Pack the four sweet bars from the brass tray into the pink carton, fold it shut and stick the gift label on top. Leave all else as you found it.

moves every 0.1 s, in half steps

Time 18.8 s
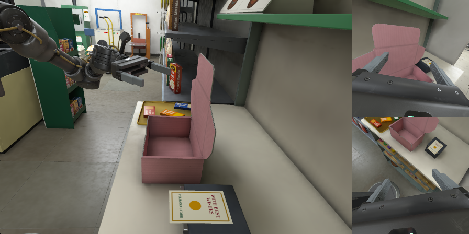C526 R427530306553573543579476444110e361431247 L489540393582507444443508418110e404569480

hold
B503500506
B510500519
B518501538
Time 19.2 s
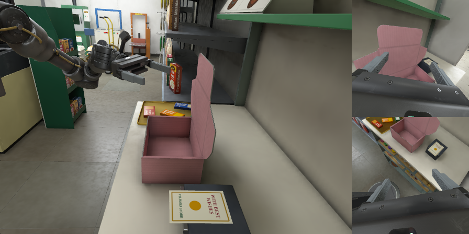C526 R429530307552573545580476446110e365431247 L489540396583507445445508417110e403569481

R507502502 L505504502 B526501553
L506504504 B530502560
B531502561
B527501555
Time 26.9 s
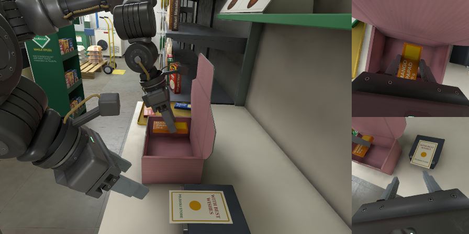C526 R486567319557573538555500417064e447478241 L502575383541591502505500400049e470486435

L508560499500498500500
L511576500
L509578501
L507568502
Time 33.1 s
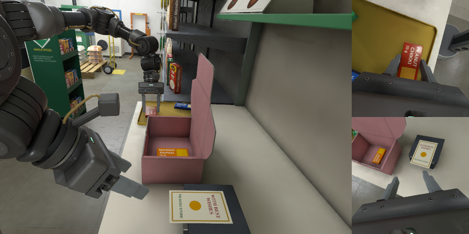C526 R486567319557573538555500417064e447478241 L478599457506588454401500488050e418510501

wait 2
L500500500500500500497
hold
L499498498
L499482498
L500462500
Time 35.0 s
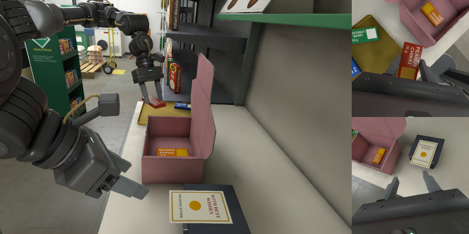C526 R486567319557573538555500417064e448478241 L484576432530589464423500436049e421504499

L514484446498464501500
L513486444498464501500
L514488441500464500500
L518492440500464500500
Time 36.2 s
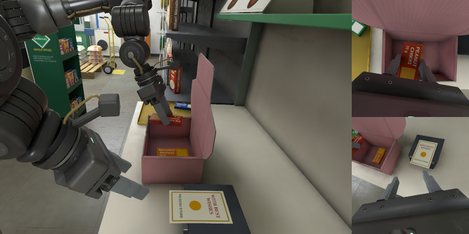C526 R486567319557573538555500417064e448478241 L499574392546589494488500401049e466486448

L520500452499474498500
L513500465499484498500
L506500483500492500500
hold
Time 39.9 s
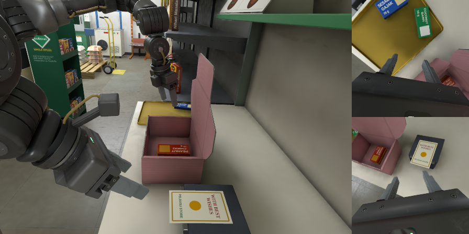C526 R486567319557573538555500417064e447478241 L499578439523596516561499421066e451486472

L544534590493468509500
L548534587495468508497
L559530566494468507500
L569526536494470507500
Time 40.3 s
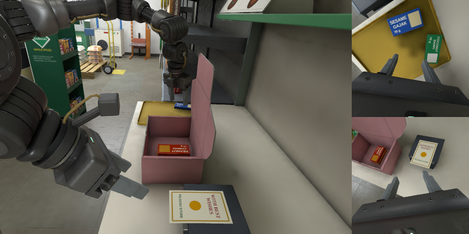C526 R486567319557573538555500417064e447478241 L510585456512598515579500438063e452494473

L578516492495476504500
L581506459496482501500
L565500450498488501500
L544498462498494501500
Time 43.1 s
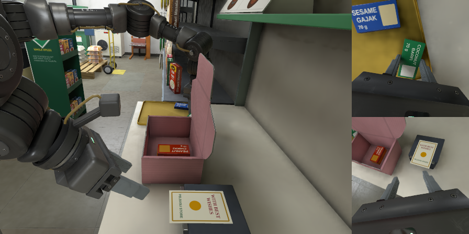C526 R486567319557573538555500417064e447478241 L527595451507599513587500451049e467505453

L449454534500508500500e457452567
L427460540500514500500
L416466533500520500500
L419466496500526500500
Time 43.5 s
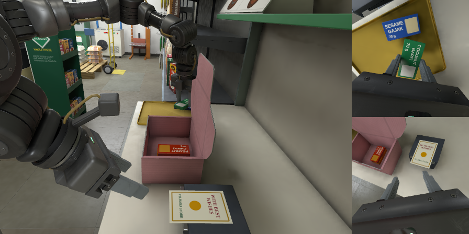C526 R486567319557573538555500417064e447478241 L512587458509599512581500441049e456496470

L429464454500530500500
L443462421500532500500
L450464408499532503500
L455464404499532503500e507468480
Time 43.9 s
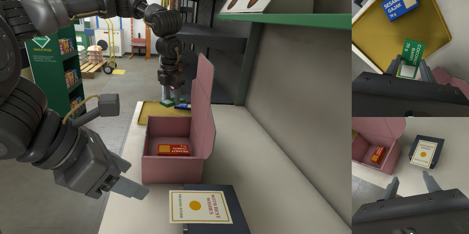C526 R486567319557573538555500417064e447478241 L500579442512599510565500424049e450491475

L456468405501534502500e513466472
L463472401501534502500e522470462
L471480393501534502500e532476449
L486488388498534501500e540482436
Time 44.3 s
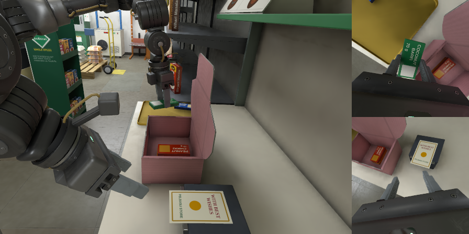C526 R486567319557573538555500417064e447478241 L493574424514599508547500412049e455485467

L496498388498534501500e542486429
L503502388498534501500
L505504389501534502500
L507506393500532500500
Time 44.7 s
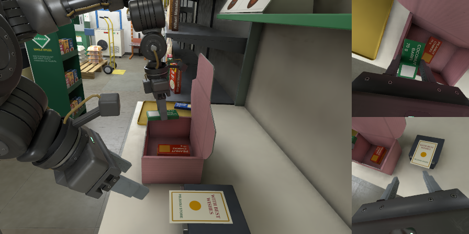C526 R486567319557573538555500417064e447478241 L493574398514599504521501402049e464483450

L506506402500530500500
L503504422498524501500
L502502448498516501500
L501500474499508498500
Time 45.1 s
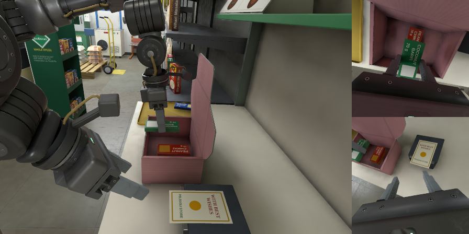C526 R486567319557573538555500417064e447478241 L494575383515599501506500400049e469484437

hold
L500498500
hold
L500500500
L502512499
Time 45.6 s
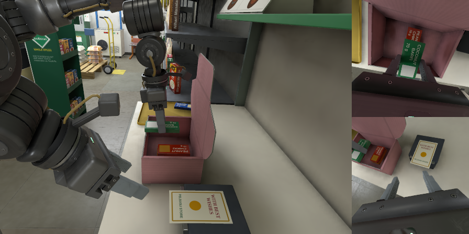C526 R486567319557573538555500417064e447478241 L494575383515599501506500400049e469484436

L504526500
L508544499
L513556500e512534491
L511558500499500503500e511534489
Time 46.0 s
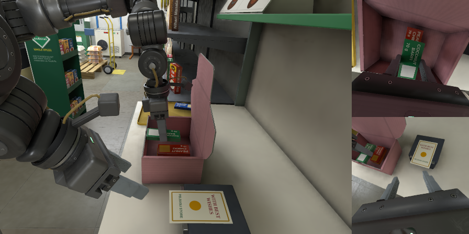C526 R486567319557573538555500417064e447478241 L496584382515599501506500400049e471489435

L509546501
L504532500
L502524499500500500517
L502514499
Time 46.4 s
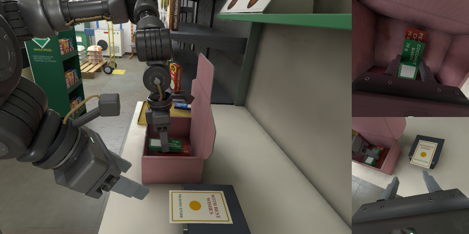C526 R486567319557573538555500417064e447478241 L497592383514599501506500400049e473495434

L502506499
hold
hold
hold
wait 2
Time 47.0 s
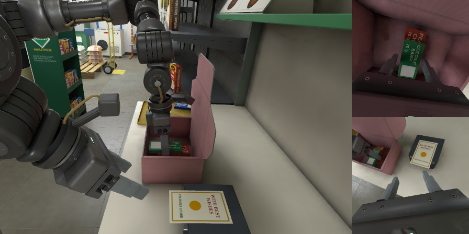C526 R486567319557573538555500417064e447478241 L498593382514599501506500400066e473495433

hold
hold
hold
L498500501
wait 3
L498484501
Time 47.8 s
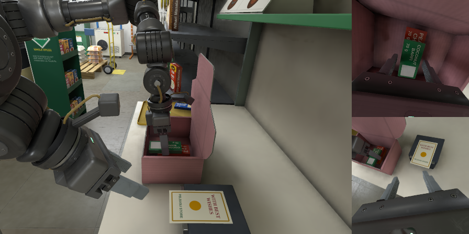C526 R486567319557573538555500417064e447478241 L497593383514599501506500400066e473495433

L494462500
L489436500
L488420507501500497500
L491424533500502494500
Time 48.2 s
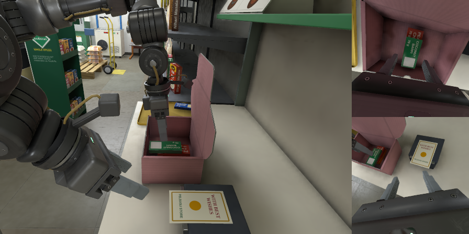C526 R486567319557573538555500417064e447478241 L495579384516599501506500400066e470487436

L495446562500504489500
L501470587501506485500e461478585
L506488602502508482500e456494598
L508498606499506481500e449508603
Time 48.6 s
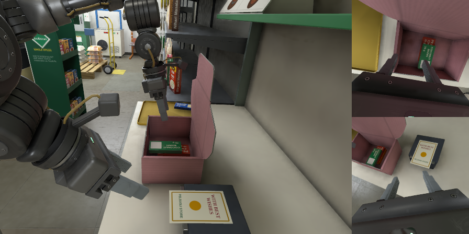C526 R486567319557573538555500417064e447478241 L496573400525597500501500400066e462482453

L507498604499506481500
L510500605501506480500
L511502605502506482497
L517508603500506483500
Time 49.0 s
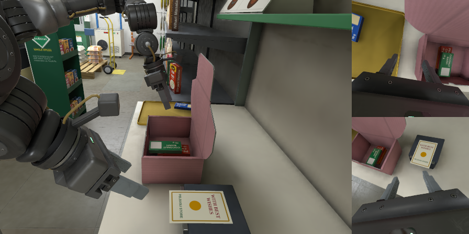C526 R486567319557573538555500417064e447478241 L498573424539592498496500400063e449488475

L523514600498506484500e426542581
L525522600499506485500
L526522597499506485500
L528524598501506485500
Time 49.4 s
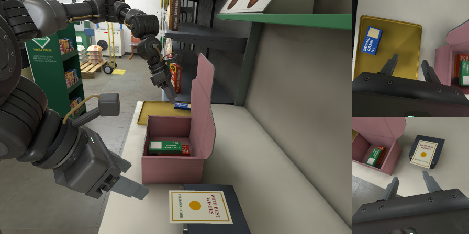C526 R486567319557573538555500417064e447478241 L504578445549587495492499400063e433497491

L528524598501504485500
L530524598499504485500
L530524596499506485500
L529524594499506485500
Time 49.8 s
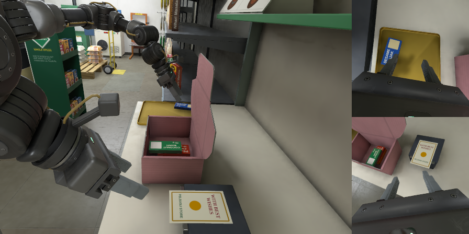C526 R486567319557573538555500417064e447478241 L510583464556582493489500401063e420506499

L526520586500504487500
L519516568500504489500
L512510544499504492500
L506506521
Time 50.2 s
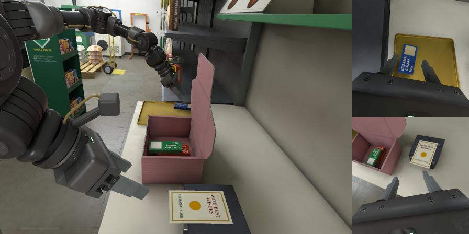C526 R486567319557573538555500417064e447478241 L514586479562578491485500401063e415510502

L502500506
hold
hold
hold
L504514494
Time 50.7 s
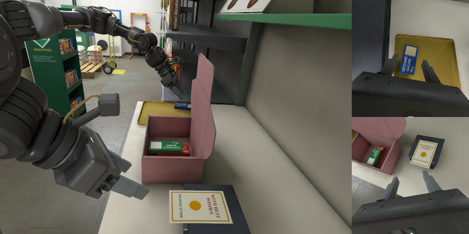C526 R486567319557573538555500417064e447478241 L514587479563578491486500401063e414510502

L509528490500500500497
L512540491
L512542493
L513538495500500500497
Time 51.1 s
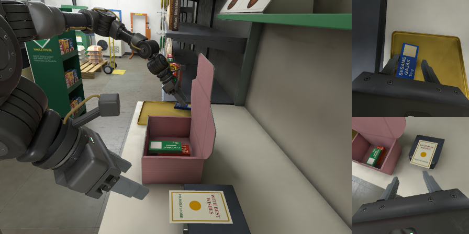C526 R486567319557573538555500417064e447478241 L516594478562578491485500401060e419512500

L510532498
L506518500500500500497
hold
L498518501499500503497
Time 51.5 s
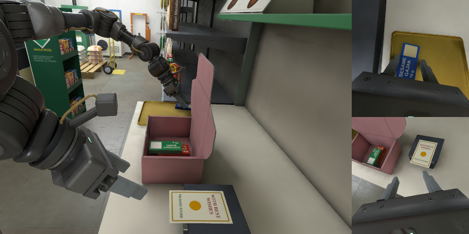C526 R485567319557573538555500417064e448478241 L518596477564577492486501401051e421513499

hold
L498518501497500503497
hold
L498518501498500505497
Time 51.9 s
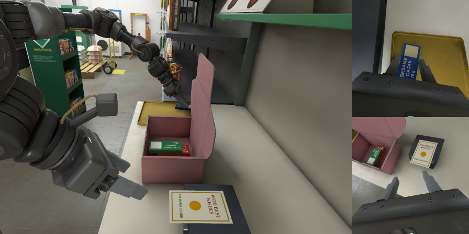C526 R485567319557573538555500417064e447478241 L518596477564576492486502401048e421513499

hold
hold
hold
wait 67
L496506501
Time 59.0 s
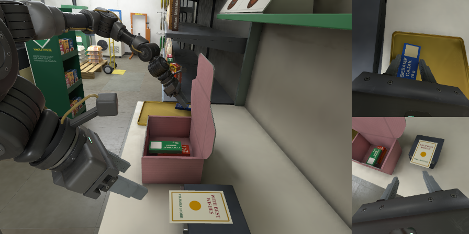C526 R485567319557573538555500417064e447478241 L518596477564577492486502401048e421513499

L496494501497500503518
L503486501
L506480500
L507482497
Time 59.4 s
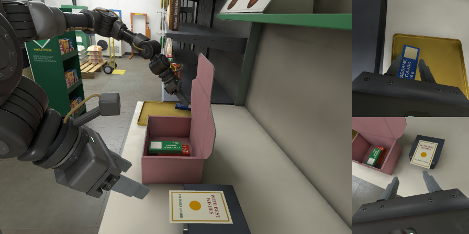C526 R486567319557573538555500417064e447478241 L519593477563577491486500401045e421512499

L507490497
L506496498
hold
hold
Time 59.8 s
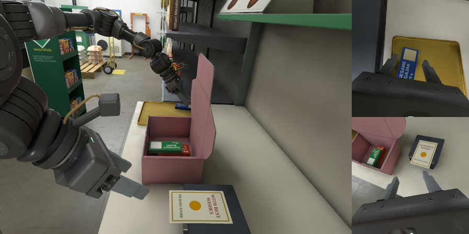C526 R486567319557573538555500417064e447478241 L520592477563577491486500401066e422512499

hold
hold
hold
hold
L497516503501504502500
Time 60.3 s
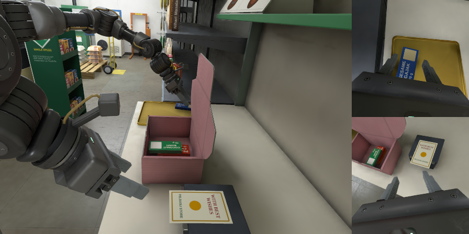C526 R486567319557573538555500417064e447478241 L520592477563577491486500401066e422512499

L496528506499506503497
L497528503
L500522500
L500512500500500500497
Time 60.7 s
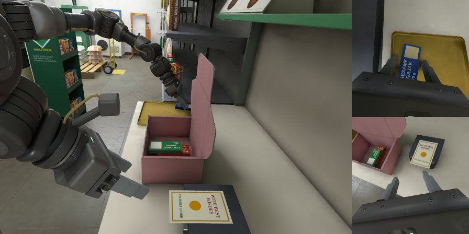C526 R486567319557573538555500417064e447478241 L519598478561578489483499401063e423513498

L500504500
L500500500500500500497
hold
L499500498500500500497
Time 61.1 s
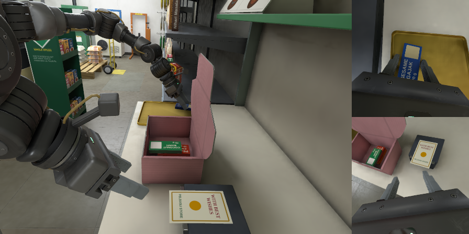C526 R486567319557573538555500417064e447478241 L519598478561578489483499401057e423514498

hold
L500500500502500499497
hold
L500500500500500500497
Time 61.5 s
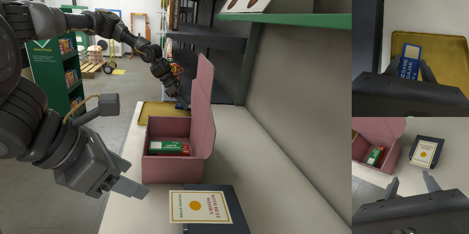C526 R486567319557573538555500417064e447478241 L519598478562578490483500401051e423514498

hold
L500500500500500500497
hold
hold
L495486498
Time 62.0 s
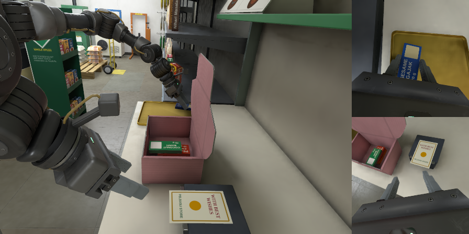C526 R486567319557573538555500417064e447478241 L519598478562578490483500401049e423514498

L487470494
L478450482
L473436467499498498500
Re500500500 L471442440500496500500e483480506
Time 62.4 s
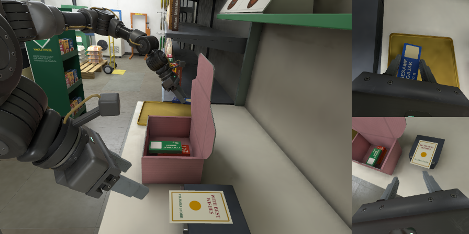C526 R486567319557573538555500417064e447478241 L516589474562578490484500401049e418511501

L470458415500494500500e506480498
L472468402500494500500
L471470400500494500500
L469470401500494500500
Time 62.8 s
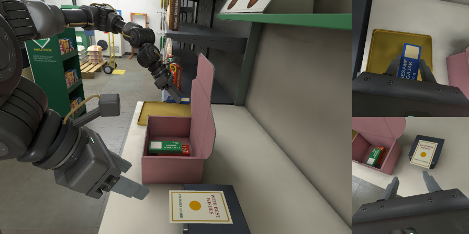C526 R486567319557573538555500417064e447478241 L508580453563578493489500401049e420508499

L469470401500494500500
L471470400500494500500e568462459
L473470399501494502500e583450443
L478474397501494502500e596448426
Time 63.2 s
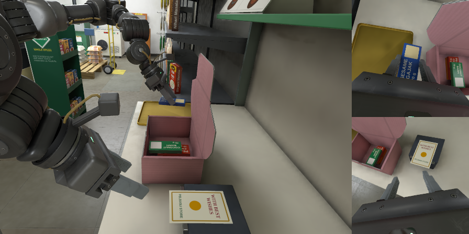C526 R486567319557573537555500417064e447478241 L502574432563578496493500400049e434500491

L485482397500494500500e605448403
L494490393500492500500e610450382
L502498392500492500500e605454364
L509502392500492500500e593462354
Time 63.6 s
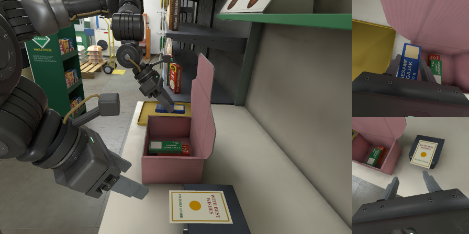C526 R486567319557573538555500417064e447478241 L501572412563577499498500400049e456490467

L511506393500490500500e579472351
L512506395500490500500e562474351
L512504401500492500500e540466357
L509504422500494500500e524472386
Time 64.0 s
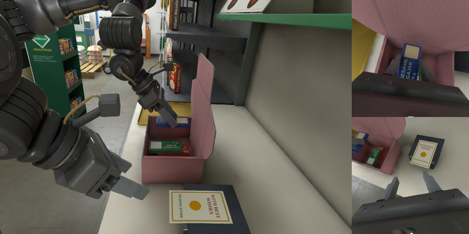C526 R486567319557573538555500417064e447478241 L504574388563577503504501400049e469484436

L504502443500496500500
L501500470
hold
hold
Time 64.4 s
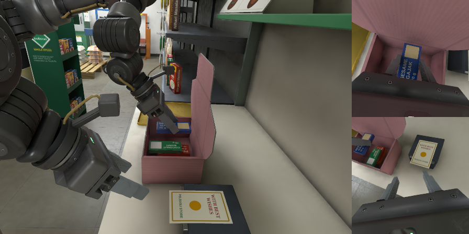C526 R486567319557573538555500417064e448478241 L504574383563577504506501400049e471482425

hold
L503516501
L508534499498500501500
L511552502
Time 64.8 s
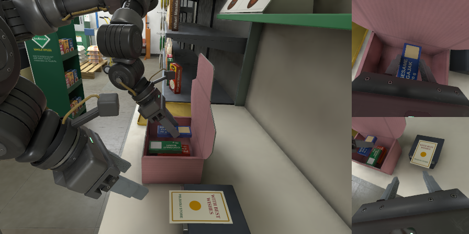C526 R486567319557573538555500417064e448478241 L505578383563578504506500400049e472485426

L514556503
L510548503
L504532500500500500517
L500518500
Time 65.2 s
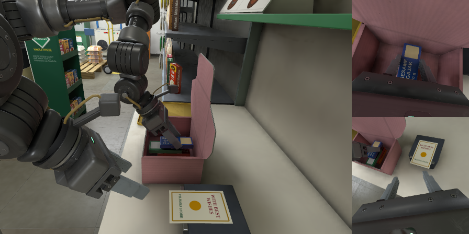C526 R486567319557573538555500417064e448478241 L507588383563578504506500400053e474494427

hold
L500502500
hold
hold
hold
